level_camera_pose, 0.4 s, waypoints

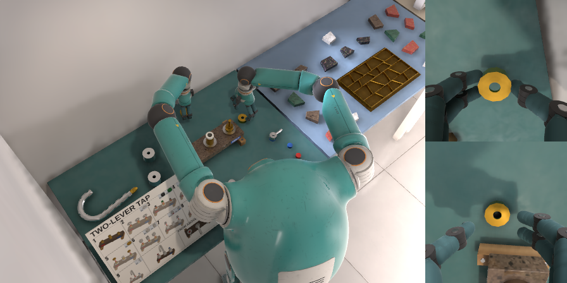R 140 1486 1070, 1 100 0, 72 0 -70, 53, tips 0 -35 145, 12 34 146, -12 35 147. L -108 1495 1078, -1 100 1, -27 -1 96, 32, tips 0 25 145, 12 -24 146, -12 -25 146. Base. Camera 1545, 1 85 53, 100 -1 0
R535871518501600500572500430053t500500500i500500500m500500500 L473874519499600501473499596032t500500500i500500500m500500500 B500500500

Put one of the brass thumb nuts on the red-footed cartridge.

R535871518501600501572500430052 L475861502500600500425500566017t500479492i500517495m500517495
